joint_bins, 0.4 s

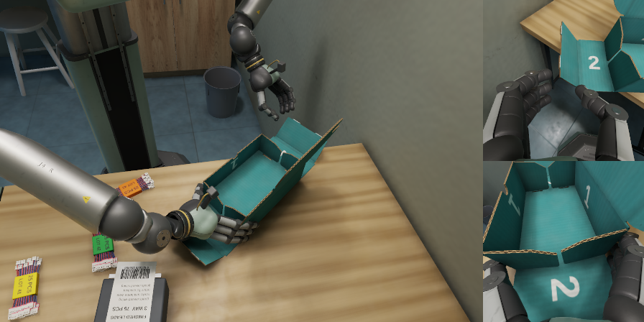R joints 57 27 -88 61 -37 33 119, 574 -4 828, -3 84 -53, 100 5 2, 126, tips 0 -90 134, 23 79 143, 0 78 144, -23 78 143. L joints 36 71 -110 129 59 -52 144, 414 322 866, 75 10 -65, 13 -99 0, 36, tips 0 27 145, 23 -26 146, 0 -26 147, -23 -26 147. Torso joints 806. Base. Camera 868 -277 1515, -44 45 -77, 63 77 9

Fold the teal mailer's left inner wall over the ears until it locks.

128 128 128 129 128 128 128 254 128 128 128 128 128 128 128 128 128 128 128 128 146 120 129 103 88 123 171 72 128 128 128 128 128 128 128 128 128 128 128 128 128 128 128 128
